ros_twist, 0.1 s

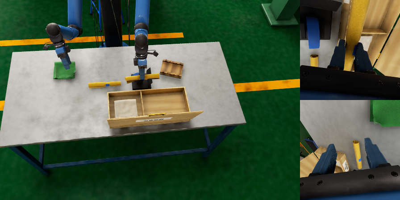R 540 -323 1009, 51 18 -84, -86 4 -51, 60. L 688 112 1027, 44 -1 -90, 90 -3 44, 23. Base. Camera 1534 -88 2312, -46 15 -88, 18 98 8

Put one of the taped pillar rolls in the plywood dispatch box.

right_twist: {linear: {x: 0.000, y: 0.000, z: 0.000}, angular: {x: 0.00, y: 0.00, z: 0.00}}
right_gripper: {position: 0.060}
left_twist: {linear: {x: 0.103, y: 0.132, z: -0.006}, angular: {x: 0.01, y: -0.03, z: 0.00}}
left_gripper: {position: 0.001}
cmd_vel: {linear: {x: 0.000, y: 0.000}, angular: {z: 0.00}}
